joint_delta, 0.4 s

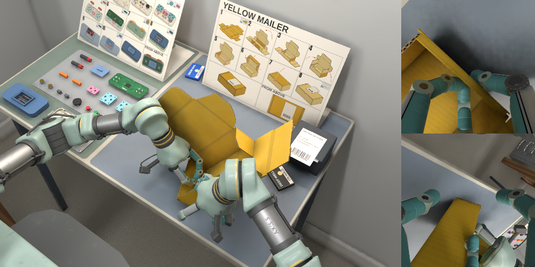R joints 78 48 -66 117 -113 102 122, 429 -140 113, -2 41 -91, -6 91 41, 84, tips 0 -49 147, 42 24 147, -41 33 146. L joints 63 17 -58 91 -138 100 127, 529 -39 30, 6 -49 -87, -7 87 -49, 9, tips 0 12 143, 2 -12 141, -8 -12 142. Torso joints 292. Base. Camera 25 -425 1015, 52 36 -78, 57 -82 0

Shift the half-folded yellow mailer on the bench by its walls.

R498511504518504503509506t500500500i500500500m486495501 L498496487489497506497514t500476484i478524476m528523474 B500500500
